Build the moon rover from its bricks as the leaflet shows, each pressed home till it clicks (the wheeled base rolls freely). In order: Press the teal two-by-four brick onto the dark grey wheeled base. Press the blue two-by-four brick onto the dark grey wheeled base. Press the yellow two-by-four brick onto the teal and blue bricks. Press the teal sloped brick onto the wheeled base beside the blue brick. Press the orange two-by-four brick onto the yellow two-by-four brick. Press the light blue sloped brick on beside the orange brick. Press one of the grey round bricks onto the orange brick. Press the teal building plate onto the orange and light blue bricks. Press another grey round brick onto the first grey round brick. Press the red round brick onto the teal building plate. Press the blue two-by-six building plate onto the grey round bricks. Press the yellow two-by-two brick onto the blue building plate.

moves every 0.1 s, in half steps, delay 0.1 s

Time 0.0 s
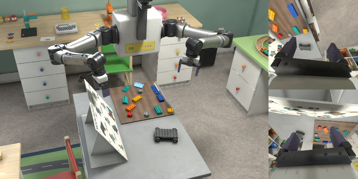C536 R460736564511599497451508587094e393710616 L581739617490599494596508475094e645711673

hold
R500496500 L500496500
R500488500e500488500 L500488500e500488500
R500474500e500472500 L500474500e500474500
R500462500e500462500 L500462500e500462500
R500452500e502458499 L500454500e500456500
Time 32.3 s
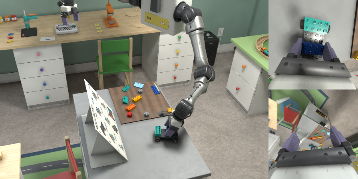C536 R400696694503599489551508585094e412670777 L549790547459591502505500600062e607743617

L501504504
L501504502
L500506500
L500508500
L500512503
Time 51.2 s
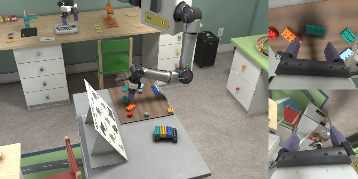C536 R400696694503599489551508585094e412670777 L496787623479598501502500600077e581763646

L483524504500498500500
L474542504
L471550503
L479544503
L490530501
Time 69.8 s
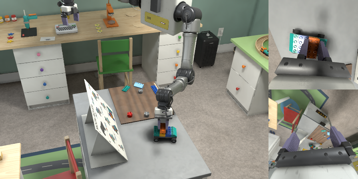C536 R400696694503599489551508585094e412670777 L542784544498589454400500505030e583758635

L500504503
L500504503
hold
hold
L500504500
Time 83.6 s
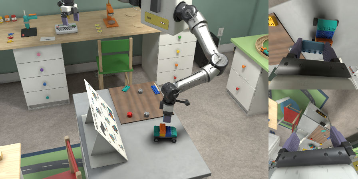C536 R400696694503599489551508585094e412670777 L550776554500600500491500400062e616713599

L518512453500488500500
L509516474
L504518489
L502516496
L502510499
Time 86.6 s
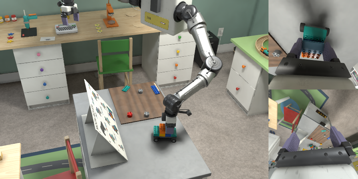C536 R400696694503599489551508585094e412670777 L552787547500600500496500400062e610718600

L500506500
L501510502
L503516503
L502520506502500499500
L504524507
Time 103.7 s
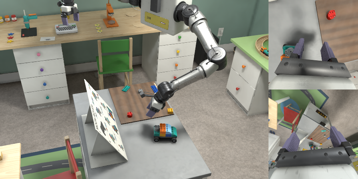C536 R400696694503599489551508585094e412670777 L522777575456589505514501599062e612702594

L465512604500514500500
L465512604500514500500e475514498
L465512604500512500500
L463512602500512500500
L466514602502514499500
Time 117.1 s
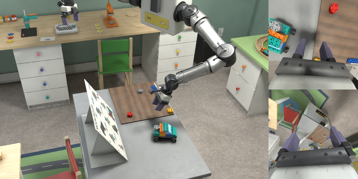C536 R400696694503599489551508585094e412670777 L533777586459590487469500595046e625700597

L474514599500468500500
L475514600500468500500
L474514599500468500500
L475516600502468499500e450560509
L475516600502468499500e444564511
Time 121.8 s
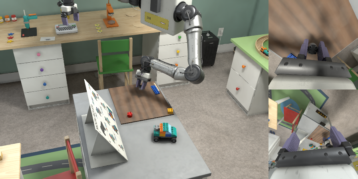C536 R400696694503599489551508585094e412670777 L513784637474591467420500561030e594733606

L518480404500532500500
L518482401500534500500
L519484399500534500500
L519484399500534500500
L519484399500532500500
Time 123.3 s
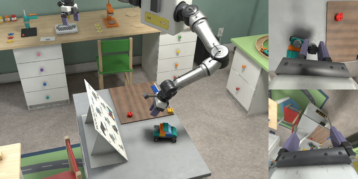C536 R400696694503599489551508585094e412670777 L529771555458591501501500600030e614699593

L509510453500510500500
L505516475
L504518489
L500514497
L500510500
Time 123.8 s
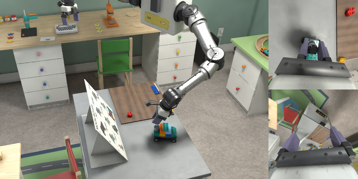C536 R400696694503599489551508585094e412670777 L531774548458591503505499600030e610702593

hold
hold
hold
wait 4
L500504500
L502506499
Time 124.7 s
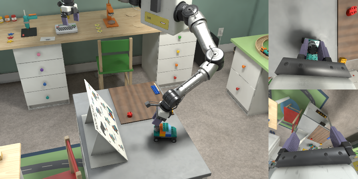C536 R400696694503599489551508585094e412670777 L531776548458591503505500600030e610702593

L503510500
L501514502499498498500
L500514500
L499512498
L500510500
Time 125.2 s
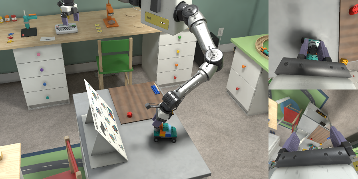C536 R400696694503599489551508585094e412670777 L531779548459591502505500600030e609704594

L498508501
L498506501
L500504500
hold
L500502500
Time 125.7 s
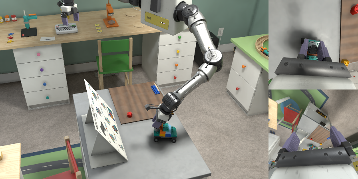C536 R400696694503599489551508585094e412670777 L531780548459591502505500600030e608705594

L500504500
hold
L500504503
L501504504
L501504502
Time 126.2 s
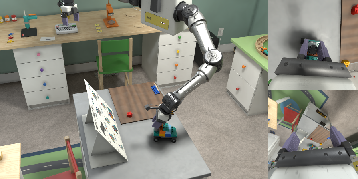C536 R400696694503599489551508585094e412670777 L531781548459591501504500600030e608705594

L502504499
L500508500
L500512503
L501516504
L502520506
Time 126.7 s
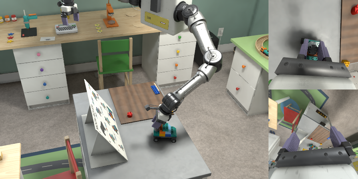C536 R400696694503599489551508585094e412670777 L531781548459591502504500600030e608705594

L504520507503502500500e494502500
L503522510
L503524510
L503524510
hold
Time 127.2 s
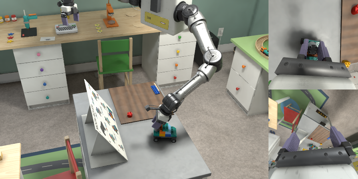C536 R400696693503599489551508585094e412670777 L531781548458591502505500600030e608705594

hold
L502516506502500499500
L500508503
L498504501500500500500
L499500498500500500510
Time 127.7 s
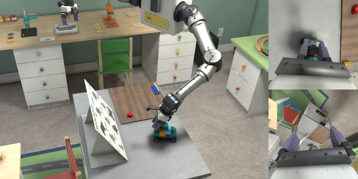C536 R400696694503599489551508585094e412670777 L531781548458591502505500600030e608705594

L500500500500500500509
hold
hold
hold
hold
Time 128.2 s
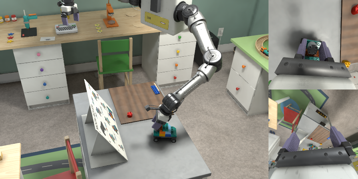C536 R400696694503599489551508585094e412670777 L531781548458591502505500600039e608705594

L499498498
L499486498
L500474500
L498464504
L492464512
L481476530500496500500
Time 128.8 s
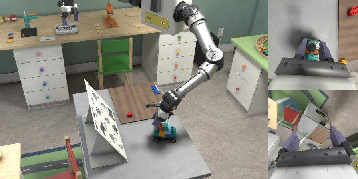C536 R400696694503599489551508585094e412670777 L530774549458591502505500600039e610701593

L468494549500492500507
L453514569500482503500
L444526579500472503500
L441532585501468504500e477514498
L441532585501468504500
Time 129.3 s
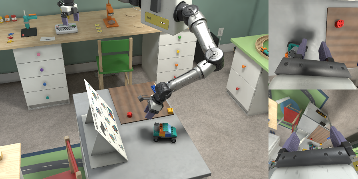C536 R400696694503599489551508585094e412670777 L517778567457590493485500599046e608703593

L442532583500468503500
L445534584500468503500
L452528570498474504500
L462522554500482503500
L476516536
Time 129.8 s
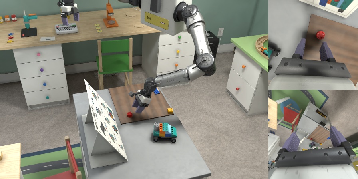C536 R400696694503599489551508585094e412670777 L504786587457589482462500592046e599713595

L484510524500496500500
L490504513
L494504508
hold
hold
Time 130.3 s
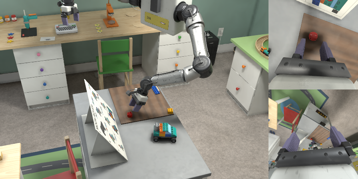C536 R400696694503599489551508585094e412670777 L501787590458589481460500592046e596716596

hold
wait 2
L489508496
L478518490
L466532485
L462540483500502500500
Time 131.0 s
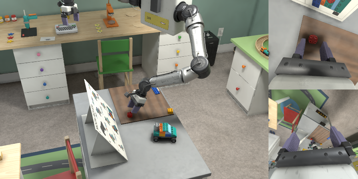C536 R400696694503599489551508585094e412670777 L497791588458589482460500592046e591718597

L474538488
L488528495e481508506
L499516498
hold
hold
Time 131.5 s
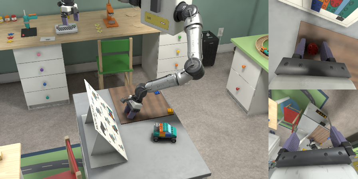C536 R400696694503599489551508585094e412670777 L493798587457589482461500592046e586721598

L500498500500500500460
L500500500500500500460
L499500498500500500460
hold
L500500500500500500460
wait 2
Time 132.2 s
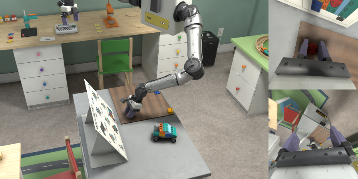C536 R400696694503599489551508585094e412670777 L493798587457589482461500592030e586721598

hold
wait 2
L500488500
L502474499
L503460497
L506454495500498500500
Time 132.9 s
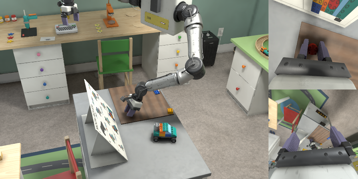C536 R400696694503599489551508585094e412670777 L494791586458589482461500592030e588718597

L518454484500494500500
L530460474500490500500
L541466465500480500500
L546474461500470500500
L549480458500466500500e536482496
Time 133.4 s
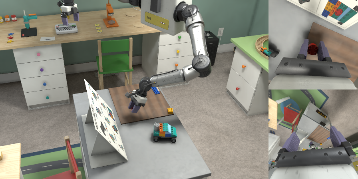C536 R400696694503599489551508585094e412670777 L502782579461589476448500585030e597713595

L550482457500464500500
L549482456500464500500
L550484457500464500500
L550484457500464500500
L550482457500464500500
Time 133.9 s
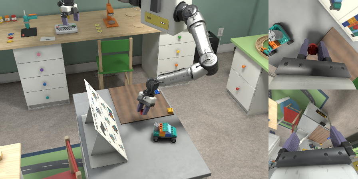C536 R400696694503599489551508585094e412670777 L516778568471589464422500563030e606710595

L549482458500464500500
L552484459500464500500
L552486459500464500500
L552484459499464498500e520482499
L552484459499464498500
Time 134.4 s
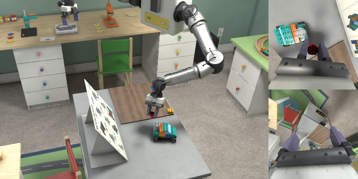C536 R400696694503599489551508585094e412670777 L531773555486589456405500530030e612706595

L552484456500464500500
L553488457500466500500
L553492457500470500500
L542500466500482500500
L532506476500492500500
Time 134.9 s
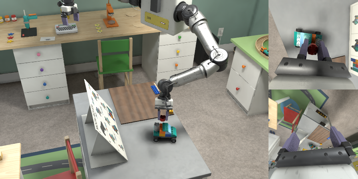C536 R400696694503599489551508585094e412670777 L543771546497589454400500506030e617704596

L518512487
L508516494
L500514497
L500508500
hold
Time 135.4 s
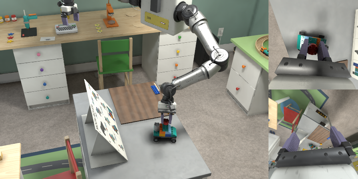C536 R400696694503599489551508585094e412670777 L546774544497589454400500505030e617705596

L500502500
hold
L500500500
hold
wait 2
L500504503
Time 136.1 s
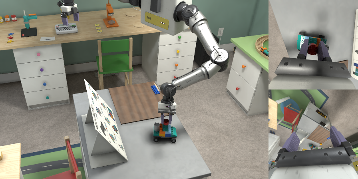C536 R400696694503599489551508585094e412670777 L546774544497589454400500505030e617705596

L498508504
L498512504
L500514500
L500514500
L500512500
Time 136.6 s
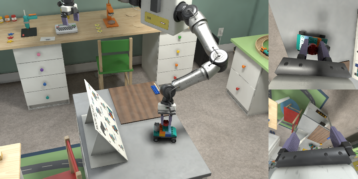C536 R400696694503599489551508585094e412670777 L546777544497589454400500505030e616706596

L498510501
L500508500
L500506500
L500504500
hold
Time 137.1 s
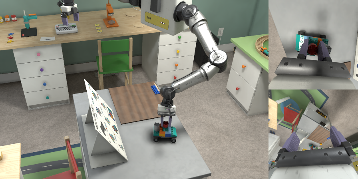C536 R400696694503599489551508585094e412670777 L545779544497589454400500505030e616707597

L500502500
L500504500
L501504502502500499500
L503502503
L501502504
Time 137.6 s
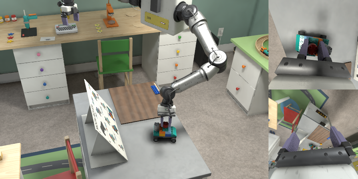C536 R400696694503599489551508585094e412670777 L546779544498589454400500505030e616708597

L501504502
L499504498
L500506500
L501510502
L503514503e499498498
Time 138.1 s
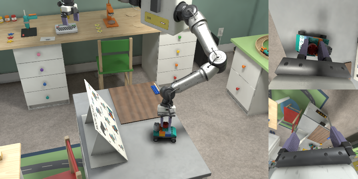C536 R400696694503599489551508585094e412670777 L546780544498589454400500505030e616708597

L502518506
L501518507
L504522507503502500500
hold
hold
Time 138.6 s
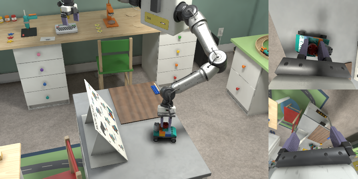C536 R400696693503599489551508585094e412670777 L546780544497589454400500506030e616707596

L502522509
hold
hold
hold
L502514506502500499500
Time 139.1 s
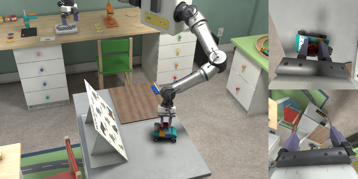C536 R400696693503599489551508585094e412670777 L546780544497589454400500506030e616707596

L500508503
L498504501
L498500501500500500510
L500500500500500500508
hold
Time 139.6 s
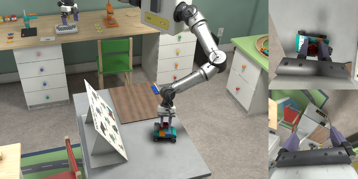C536 R400696694503599489551508585094e412670777 L546780544497589454400500506031e615707596

hold
L500496500
L500486500
L500472500
L500464506
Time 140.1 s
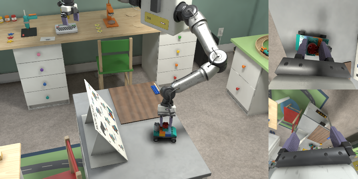C536 R400696694503599489551508585094e412670777 L546776544497589454400500506038e616706596

L499462517
L497472542500498500500
L495484568500496500507
L493502593502492499500
L495512605503490500500
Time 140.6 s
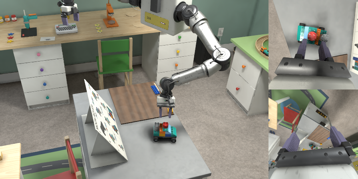C536 R400696694503599489551508585094e412670777 L544771558499589454400500502040e620704597

L491518610503490500500e498514504
L493518609503488500500e490518503
L491518610503488500500e485526505
L493520611503488500500
L493520609503490500500
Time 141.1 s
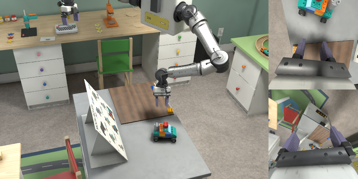C536 R400696694503599489551508585094e412670777 L542776588503590456400499492045e618710599

L493518609504490499500
L491518610504488499500
L491518610502488499500
L493518611502488499500e456554519
L493518609503490500500e454554523
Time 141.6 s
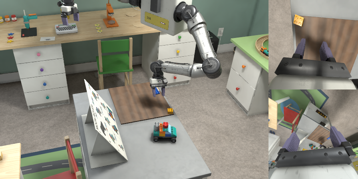C536 R400696694503599489551508585094e412670777 L540781621508591459402500480045e609724603

L491518607503490500500e453560532
L493520611503488500500e452566539
L493518611503488500500
L491516607503490500500
L493514593503492500500e451550542
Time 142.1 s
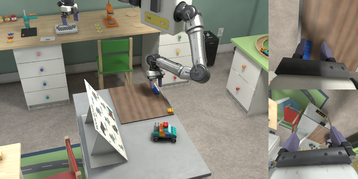C536 R400696694503599489551508585094e412670777 L538785647511592462404500471045e596741614

L494512573e441520517
L496508548500498500500e446500499
L498506528e461496497
L500504518e477496498
L499502511e486498499
